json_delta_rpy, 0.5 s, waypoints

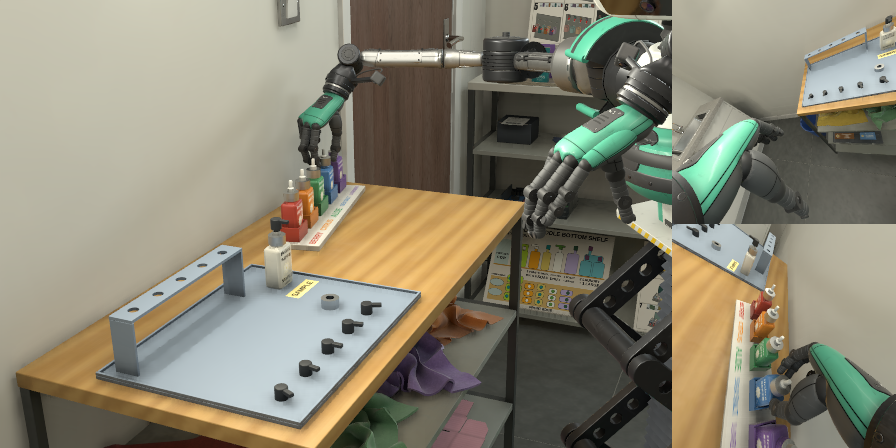R 539 -552 106, -1 0 -100, 83 56 -1, 38, tips 15 21 125, 24 73 126, 7 73 126, -10 40 66, -21 40 59. L 370 363 275, 0 0 -100, -100 0 0, 96, tips 15 12 123, 21 -106 124, 4 -106 125, -13 -107 122, -28 -104 102. Base. Camera 797 1288 636, -14 -93 -34, -99 16 -3

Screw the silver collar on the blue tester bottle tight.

{"right": {"position": {"x": 0.3, "y": 0.6, "z": 0.2}, "rotation": {"roll": 0.2, "pitch": 0.0, "yaw": 14.7}, "thumb": {"thumb_x": 0.1, "thumb_y": 0.1, "thumb_z": 0.0}, "index": {"index_x": 1.0, "index_y": -0.6, "index_z": 0.0}, "middle": {"middle_x": 0.0, "middle_y": 0.1, "middle_z": 0.0}, "ring": {"ring_x": -0.1, "ring_y": 0.5, "ring_z": -1.1}, "little": {"little_x": -0.3, "little_y": -1.0, "little_z": 0.7}}, "left": {"position": {"x": 0.2, "y": 0.5, "z": -0.3}}, "base": {"forward": -0.3, "left": -0.4, "turn_left": 0.0}}
